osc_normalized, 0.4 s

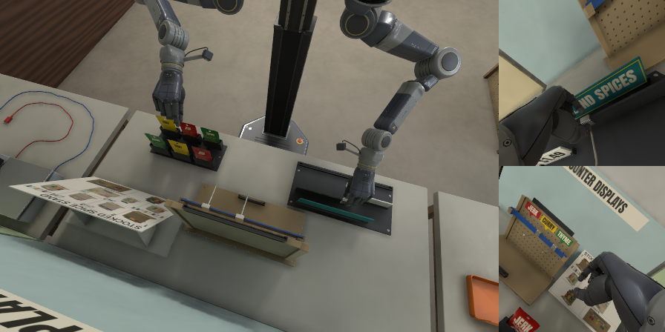R 512 -236 297, 41 10 -91, 88 21 42, 5, tips 15 32 125, 16 61 125, 6 44 75, -10 40 66, -21 39 60. L 508 362 55, 20 -3 -98, -98 -7 -20, 12, tips 15 -28 124, 15 -66 125, 6 -43 74, -10 -40 66, -21 -39 59. Base. Camera 870 99 874, -42 -13 -90, -29 96 0

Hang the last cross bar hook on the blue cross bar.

[0.000, 0.000, 0.000, 0.000, 0.000, 0.000, 0.89, 0.000, 0.000, 0.000, 0.000, 0.000, 0.000, 0.000, 0.000, 0.000, 0.000, 0.000, 0.000, 0.000, 0.000, 0.000, -0.002, 0.001, -0.041, 0.000, 0.000, 0.000, 0.95, 0.001, -0.023, 0.000, 0.007, 0.027, 0.001, 0.000, 0.000, 0.000, 0.000, 0.000, 0.000, 0.000, 0.000, 0.000, 0.000, 0.000, 0.000]
